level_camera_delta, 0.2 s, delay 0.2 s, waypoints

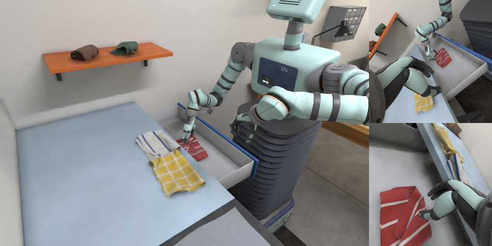R 46 645 879, 6 99 11, -47 12 -87, 42, tips 13 12 104, 18 67 105, 3 66 105. L 215 441 621, 0 100 0, 57 0 -82, 36, tips 13 -15 104, 18 -64 106, 3 -64 105. Base. Camera 1414, 2 53 85, 100 -3 0

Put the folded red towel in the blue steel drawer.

R489516509498528503500t501501500i500499500m500500500 L500500500500500500499t500500500i500500500m500500500 B500500500
